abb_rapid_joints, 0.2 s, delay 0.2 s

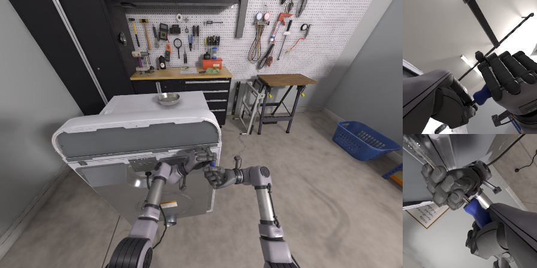R joints 35 2 77 113 -94 105, 547 -21 956, -22 54 81, -4 83 -56, 0, tips 20 62 109, 21 39 65, 5 37 65, -11 33 57, -27 35 52. L joints 46 -4 47 122 -77 -96, 637 -57 901, 18 -98 -3, 0 3 -100, 0, tips 14 -47 122, 21 -51 125, 5 -46 123, -11 -48 122, -30 -56 109. Torso joints 262. Base. Head 0 40. Camera 243 -1 1385, 76 0 -64, 0 -100 0
T_ROB_R: MoveAbsJ [35.3,1.7,76.7,113.2,-94.4,105.0], vmax, fine, tool0;
T_ROB_R: g_MoveTo 0.0;
T_ROB_R: Set_thumb [20.3,61.9,109.0];
T_ROB_R: Set_index [21.4,39.2,64.5];
T_ROB_R: Set_middle [5.0,36.8,65.3];
T_ROB_R: Set_ring [-10.8,32.8,57.2];
T_ROB_R: Set_little [-26.7,35.5,52.0];
T_ROB_L: MoveAbsJ [46.3,-4.4,46.7,122.3,-77.4,-95.6], vmax, fine, tool0;
T_ROB_L: g_MoveTo 0.0;
T_ROB_L: Set_thumb [14.2,-46.7,121.8];
T_ROB_L: Set_index [20.7,-50.8,125.2];
T_ROB_L: Set_middle [5.0,-45.6,123.4];
T_ROB_L: Set_ring [-10.8,-47.9,122.3];
T_ROB_L: Set_little [-29.9,-55.6,109.1];
Set_torso [262.2];
Set_base [0.0,0.0,0.0];
Set_head [0.0,40.0];

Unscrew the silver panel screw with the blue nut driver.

T_ROB_R: MoveAbsJ [41.6,-5.0,88.7,71.9,-113.6,113.7], vmax, fine, tool0;
T_ROB_R: Set_thumb [26.1,83.0,89.2];
T_ROB_R: Set_index [21.4,43.3,62.5];
T_ROB_R: Set_middle [5.0,42.0,61.9];
T_ROB_R: Set_ring [-11.8,40.2,62.1];
T_ROB_R: Set_little [-27.2,38.0,58.2];
T_ROB_L: MoveAbsJ [47.0,-3.5,46.4,122.8,-77.5,-94.9], vmax, fine, tool0;
T_ROB_L: g_MoveTo 0.2;
T_ROB_L: Set_thumb [21.0,-81.6,98.6];
T_ROB_L: Set_index [18.7,-27.4,112.1];
T_ROB_L: Set_middle [5.0,-38.0,117.8];
T_ROB_L: Set_ring [-9.8,-41.1,118.9];
T_ROB_L: Set_little [-29.9,-54.2,108.5];
